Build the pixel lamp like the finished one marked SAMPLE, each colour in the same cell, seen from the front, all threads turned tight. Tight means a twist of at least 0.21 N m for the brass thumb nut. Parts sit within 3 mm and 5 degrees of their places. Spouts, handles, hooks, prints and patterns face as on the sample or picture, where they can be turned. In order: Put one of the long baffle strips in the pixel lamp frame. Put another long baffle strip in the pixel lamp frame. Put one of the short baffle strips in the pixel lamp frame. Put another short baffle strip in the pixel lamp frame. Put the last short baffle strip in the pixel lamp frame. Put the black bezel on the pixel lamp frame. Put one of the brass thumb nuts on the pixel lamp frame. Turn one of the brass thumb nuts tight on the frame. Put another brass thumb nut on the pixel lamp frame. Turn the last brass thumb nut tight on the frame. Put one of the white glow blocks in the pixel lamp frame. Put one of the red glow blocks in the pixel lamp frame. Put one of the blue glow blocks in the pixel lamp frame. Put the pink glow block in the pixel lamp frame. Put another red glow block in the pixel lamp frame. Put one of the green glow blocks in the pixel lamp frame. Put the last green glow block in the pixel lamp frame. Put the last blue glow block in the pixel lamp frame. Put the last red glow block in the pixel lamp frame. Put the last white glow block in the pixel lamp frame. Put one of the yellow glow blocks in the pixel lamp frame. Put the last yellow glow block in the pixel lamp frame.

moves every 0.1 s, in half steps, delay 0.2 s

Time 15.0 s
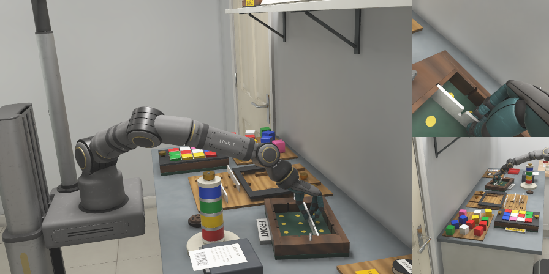C516 R562637513505600500599495489002t512530605i517543606m503546605e459567509

R490438507i500512501
R474418515500498497500t501498500i500506499
R442426539500496497500t500501500
R407450558500494497500
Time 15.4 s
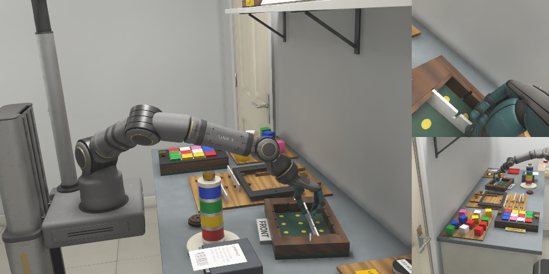C516 R561632513505600500599495489012t513526605i517551606m503551605e457565509

R384478573500492497500
R376492577500492497500
R375500579500492497500
R377502579501492498500
